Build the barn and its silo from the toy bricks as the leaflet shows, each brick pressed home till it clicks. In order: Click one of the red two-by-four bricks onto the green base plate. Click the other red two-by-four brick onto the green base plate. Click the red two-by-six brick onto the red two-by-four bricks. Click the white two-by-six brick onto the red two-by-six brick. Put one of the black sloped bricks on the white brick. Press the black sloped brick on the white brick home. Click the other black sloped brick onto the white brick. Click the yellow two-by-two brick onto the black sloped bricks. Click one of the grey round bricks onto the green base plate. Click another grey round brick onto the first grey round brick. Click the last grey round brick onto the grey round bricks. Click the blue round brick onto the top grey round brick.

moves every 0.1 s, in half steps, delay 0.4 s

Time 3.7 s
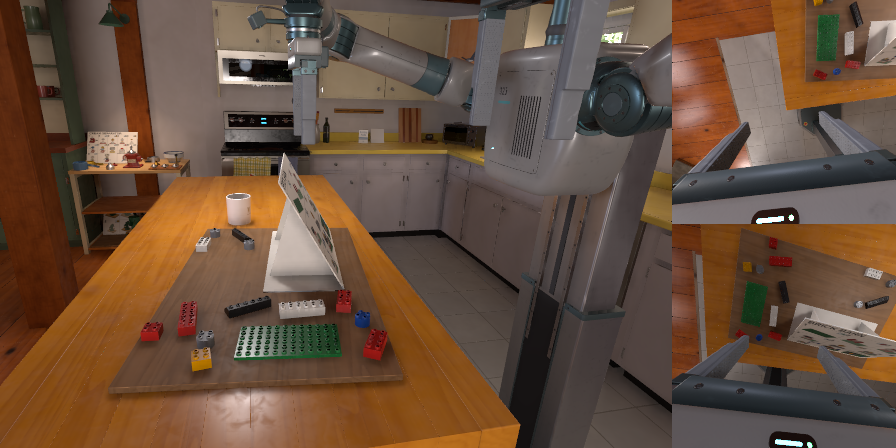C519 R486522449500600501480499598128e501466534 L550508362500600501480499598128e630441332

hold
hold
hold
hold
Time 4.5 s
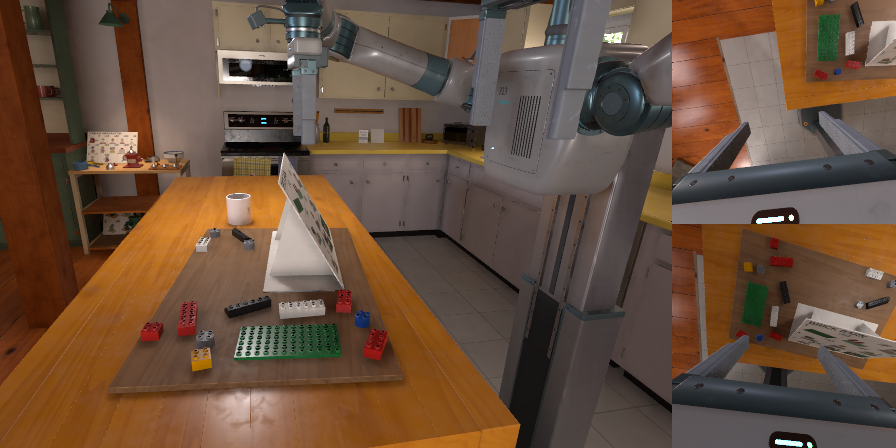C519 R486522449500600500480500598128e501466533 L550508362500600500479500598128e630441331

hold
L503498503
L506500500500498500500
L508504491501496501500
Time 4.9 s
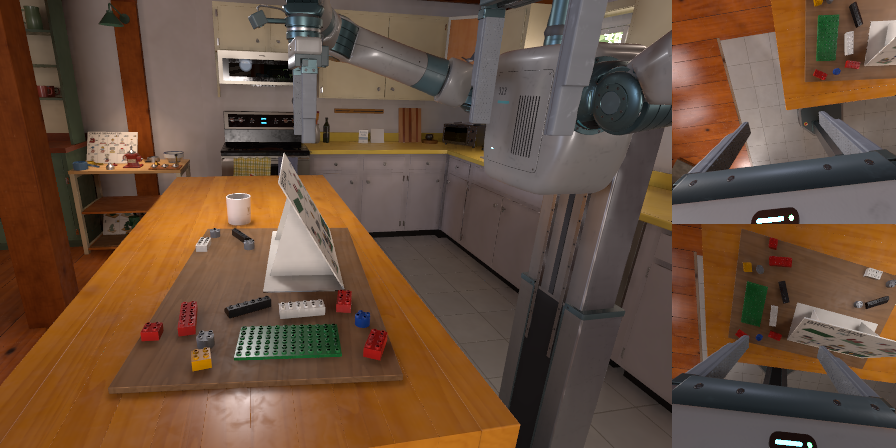C519 R486522451500600500480500598128e501466533 L551507363500600500480500598128e630441331

L512510481501494501500e515518489
L517518472503492503500e521524486
L520524467503490503500e526530483
L521530462503488503500e529540480
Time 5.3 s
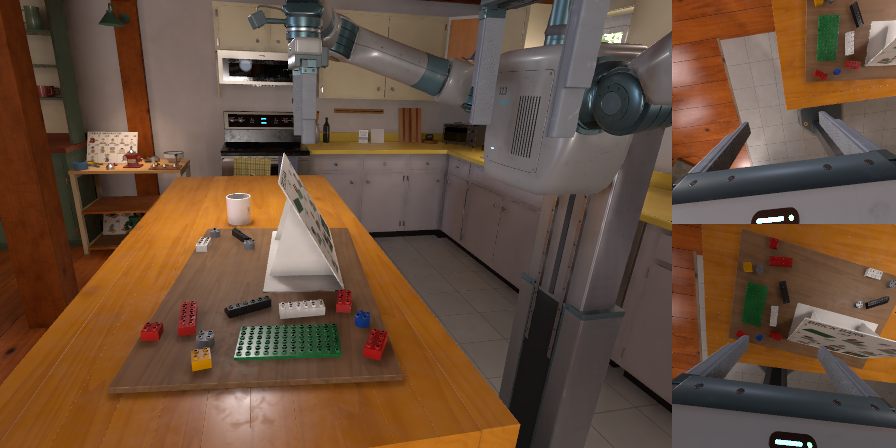C519 R486522450500600500480500598128e501466534 L551507362500600500479500598128e630441331

L524536459506488503500e530548479
L527544459506486503500e534556477
L527552459507486501500e534564475
L525562464509486502500e532574475
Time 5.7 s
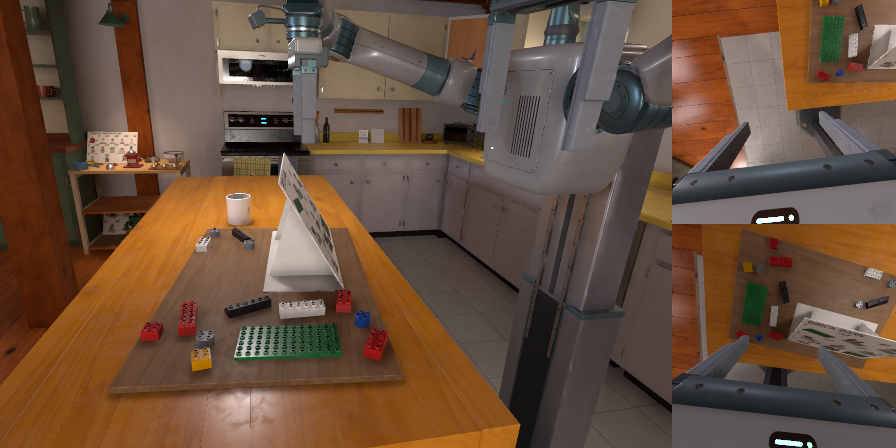C519 R486522450500600500480500598128e501466533 L553510358499600502475498597128e634446329

L524572468510488501500e527582473
L520580475511490500500e522588474
L516588485511492500500
L510596495511494500500
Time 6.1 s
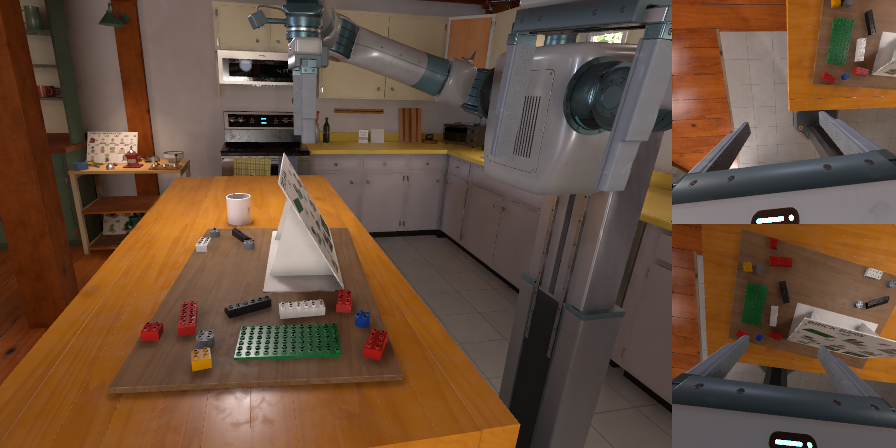C519 R486522450500600500480500598128e501466534 L557518351497600506468494594128e641456325

L503600508513498498500e493612478
L494604521513500498500e484618479
L486606536513504498500e470622483
Re500504494 L476604549511508500500e457624488
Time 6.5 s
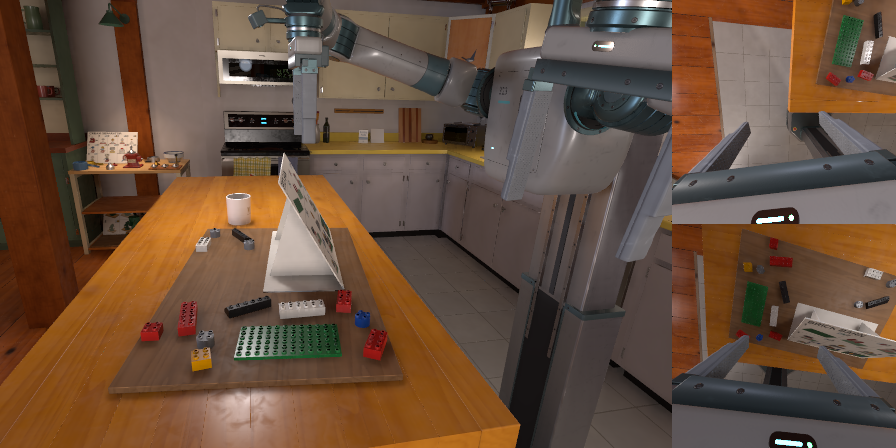C519 R486522450500600500480500598128e501466534 L560531346496599513462487591128e646471320

L470602562510512498500e440626491
L459594574508516500500e423620497
L454588585506520500500e414608502
R502498504 L450580593504522501500e404598510
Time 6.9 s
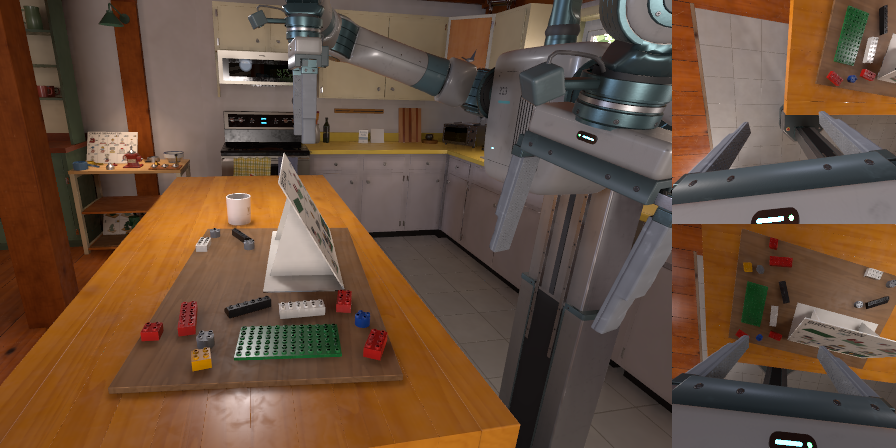C519 R486522450500600500480500598128e501466534 L559548348496598520461480590128e644489317

L447570598501524501500e394582514
L445562601499528501500e389568517
L445552601497530503500e383556523
L446544600494530503500e384544526
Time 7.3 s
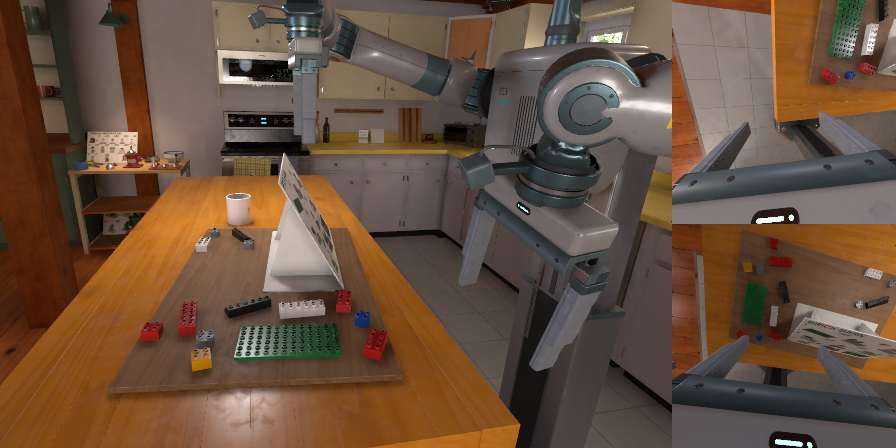C519 R486522450500600500480500598128e501467534 L552566359499596526468475591128e634509316

L450536595493530505500e384532532
L454528591489530506500e385518533
L458522587488530508500e388508536
L462516579486530506500e392500537
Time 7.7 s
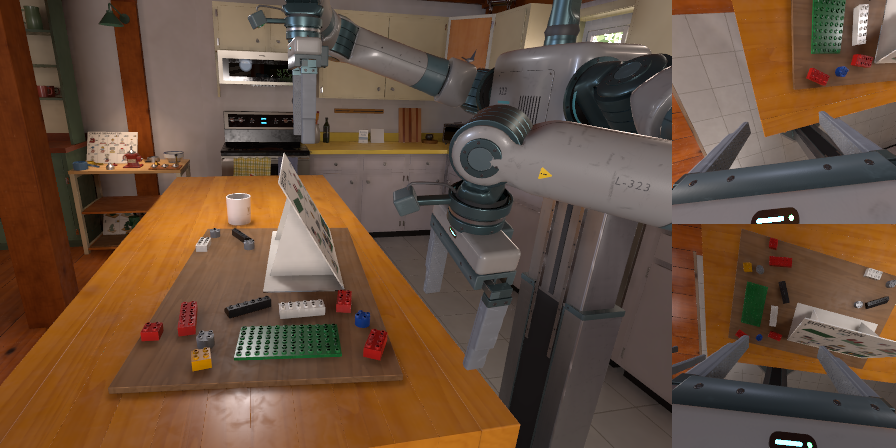C519 R486522450500600500480500598128e501466534 L543577375503596526483475595128e616521318

L465512571486528506500e400494538
L467508562485526508500e408488538
L472506553485524508500e418484536
L475504545485522508500e426480533
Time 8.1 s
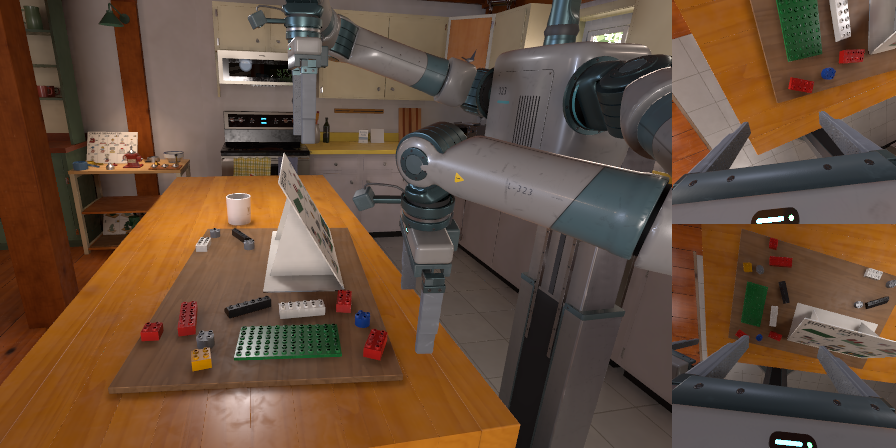C519 R486522450500600500480500598128e501466534 L534583390505598520501480598128e597525323

L479502538486518506500e436482531
L481500532489516506500e446478526
L484498526490514505500e454480523
L489498520492510503500e464482518
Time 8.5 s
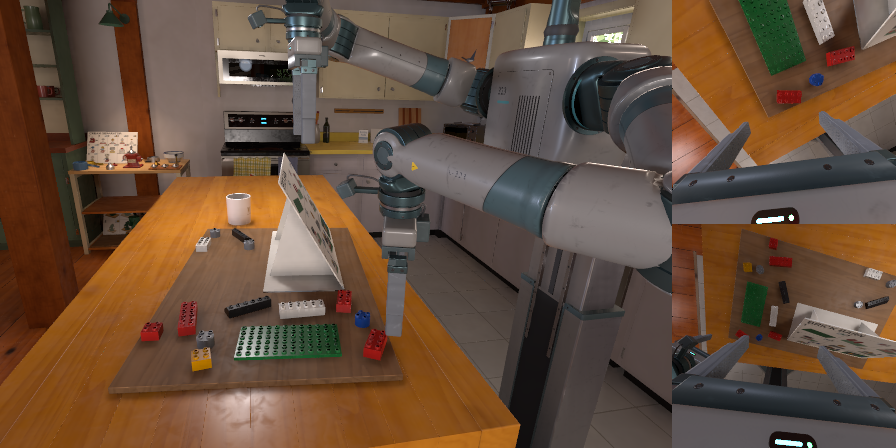C519 R486522450500600500480500598128e501466533 L528585401504599511517489598128e581523329

L494498516493508502500
L496498510
hold
hold
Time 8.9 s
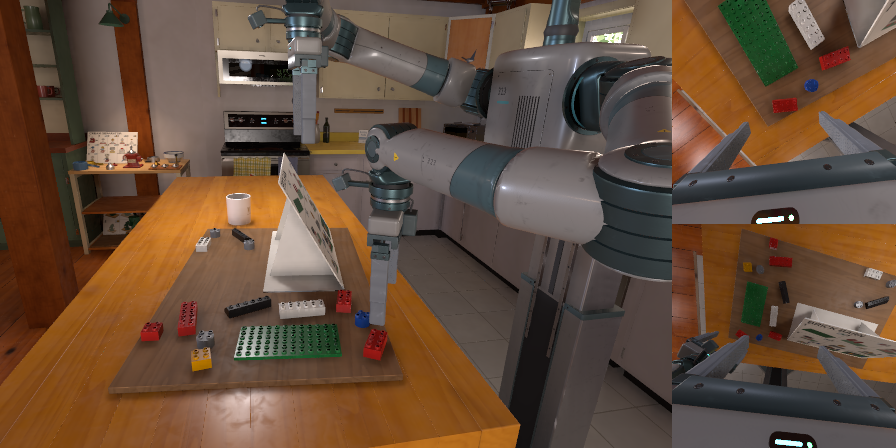C519 R486522450500600500480500598128e501466533 L524586406501600503527497596128e571520334

hold
hold
hold
L503496506
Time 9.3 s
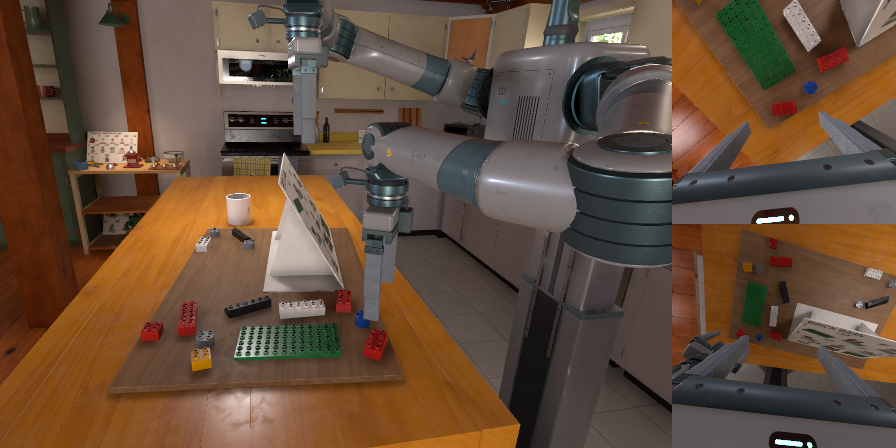C519 R486522450500600500480500598128e501466533 L523586408501600500530500595128e568518336

L505496507
hold
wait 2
L501516501499500501475
L501536501499500501460
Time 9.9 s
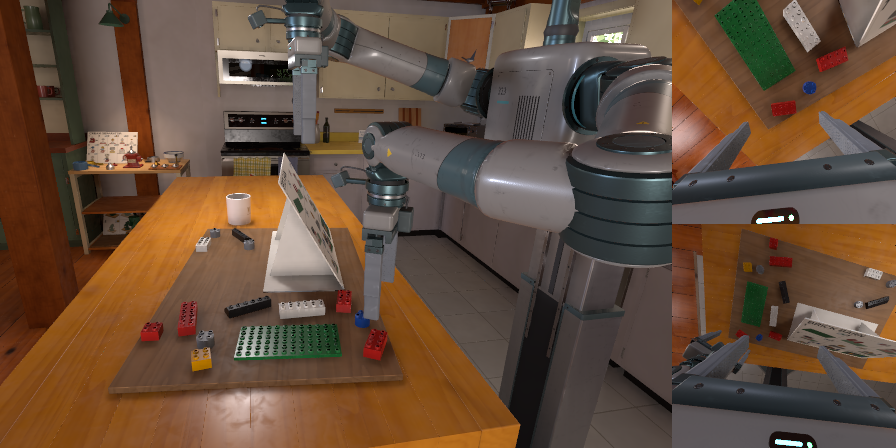C519 R486522450500600500480500598128e501466533 L523586408501600500530500595128e568518336

L501554501499500501460
L500560503500500503487
L503554503
L503542503
L503526503
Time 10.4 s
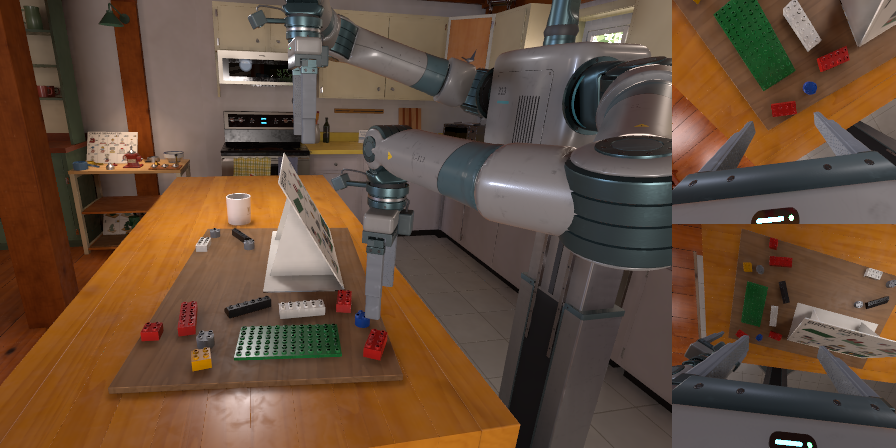C519 R486522450500600500480500598128e501466533 L523588408500600500530500595095e568520336

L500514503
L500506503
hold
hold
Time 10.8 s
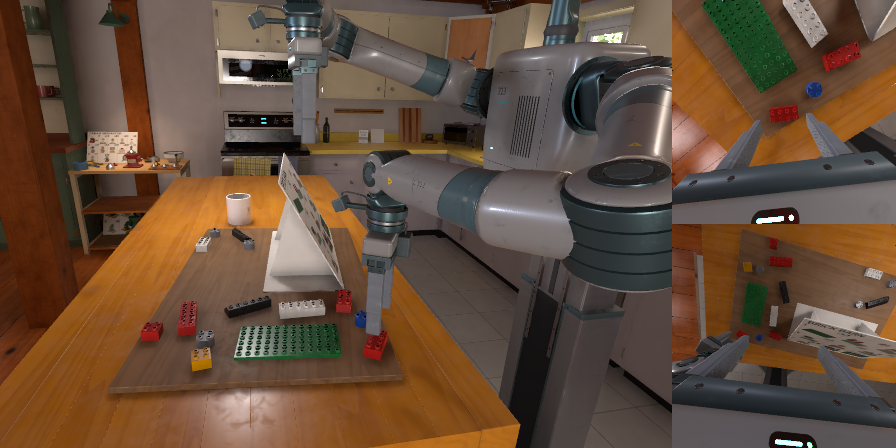C519 R486522450500600500480500598128e501466533 L523598408499600500530500595082e569525337

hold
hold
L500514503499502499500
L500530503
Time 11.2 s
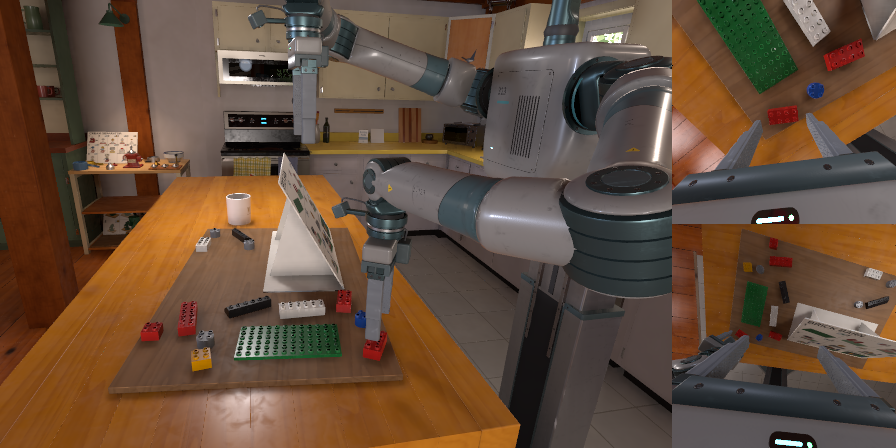C519 R486522450500600500480500598128e501466533 L523600408499600500530500595082e569526337

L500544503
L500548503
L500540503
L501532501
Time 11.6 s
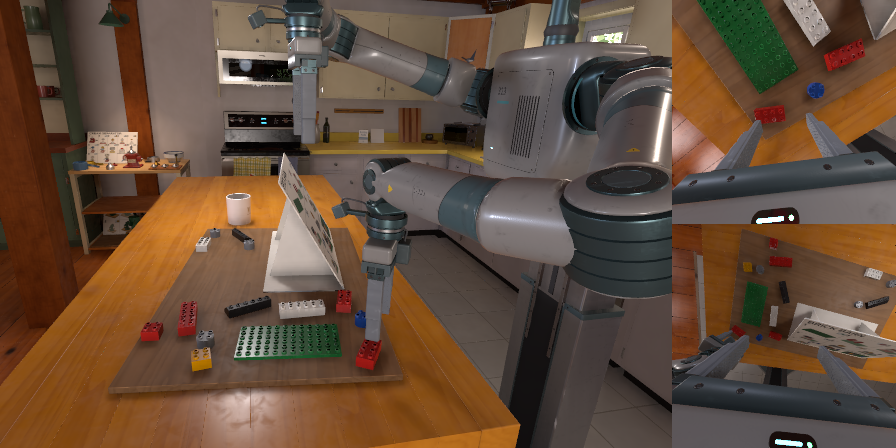C519 R486522450500600500480500598128e501466533 L523600408499600500531500595082e569526337

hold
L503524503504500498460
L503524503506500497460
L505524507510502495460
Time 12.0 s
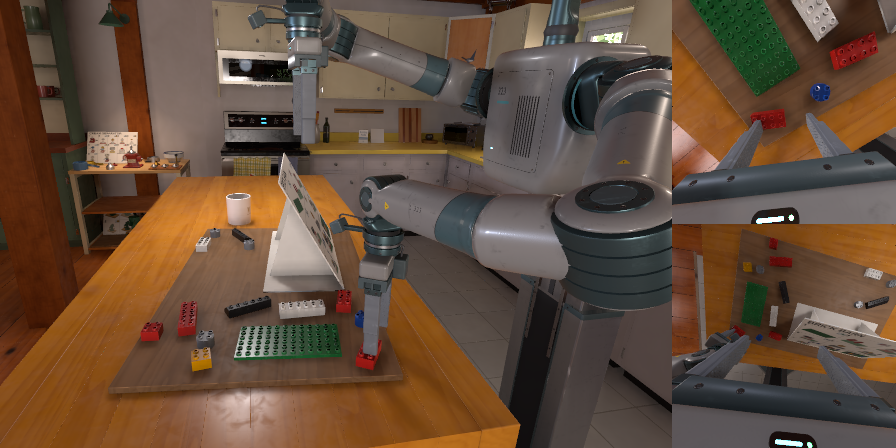C519 R486522450500600500480500598128e501466533 L523607408500600499531501595082e569530338

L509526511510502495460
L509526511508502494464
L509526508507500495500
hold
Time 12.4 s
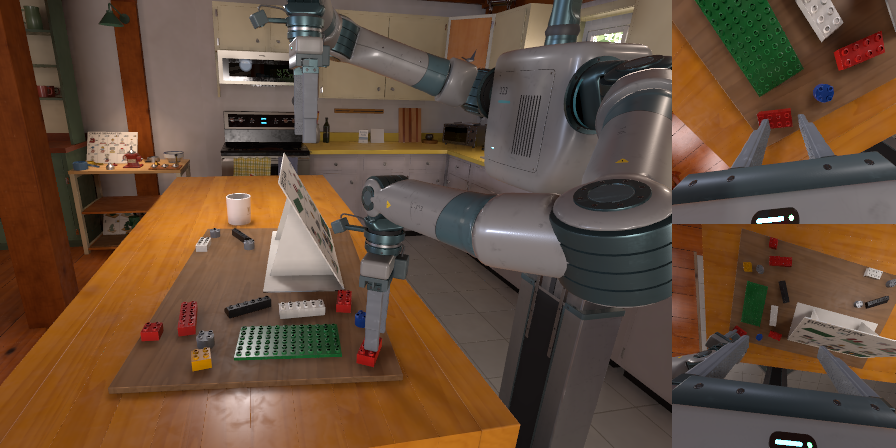C519 R486522450500600500480500598128e501467533 L522607407498600496530505595044e569530339

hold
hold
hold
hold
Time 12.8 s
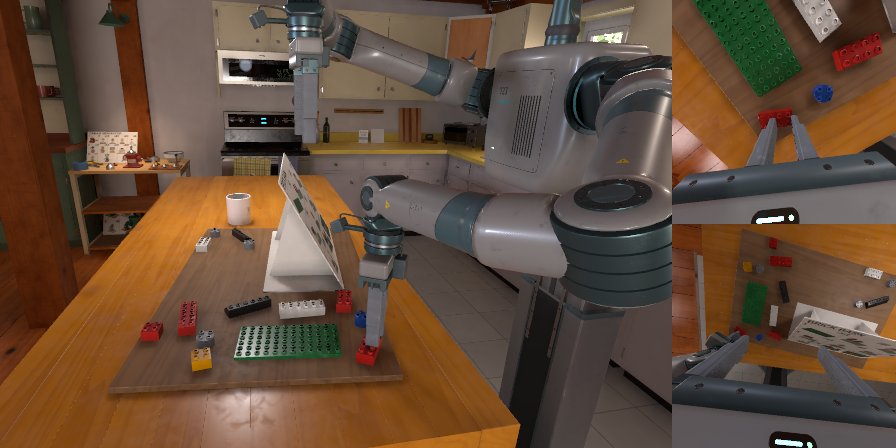C519 R486522451500600500480500598128e501467533 L522607407498600497531503595027e569530339

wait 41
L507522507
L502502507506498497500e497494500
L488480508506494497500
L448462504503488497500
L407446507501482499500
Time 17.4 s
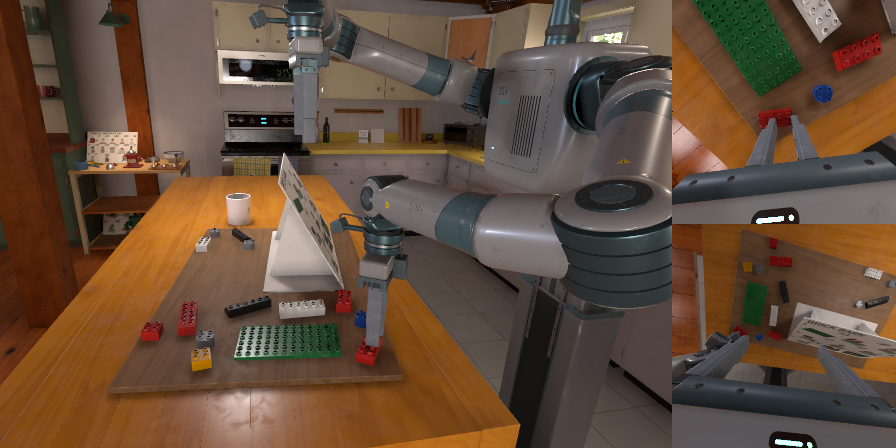C519 R486522451500600500480500598128e501466533 L522607407498600497531503595027e569530338

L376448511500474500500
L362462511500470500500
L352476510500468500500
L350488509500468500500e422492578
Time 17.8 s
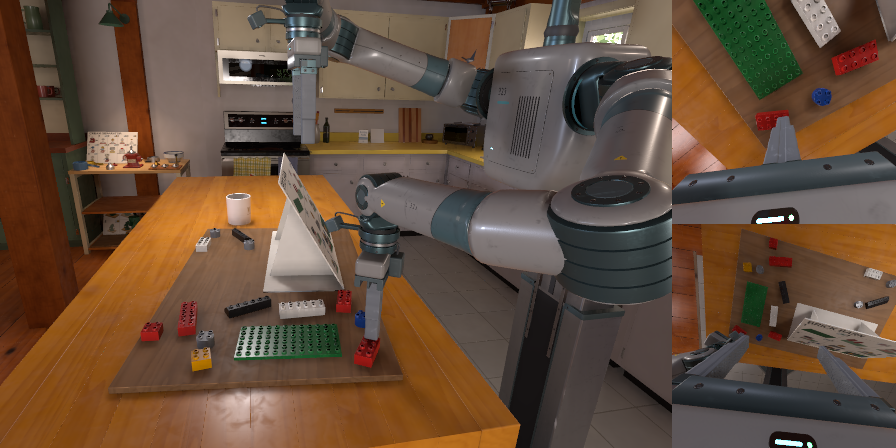C519 R486522450500600500480500598128e501467533 L519605408500600500529501596000e567528339

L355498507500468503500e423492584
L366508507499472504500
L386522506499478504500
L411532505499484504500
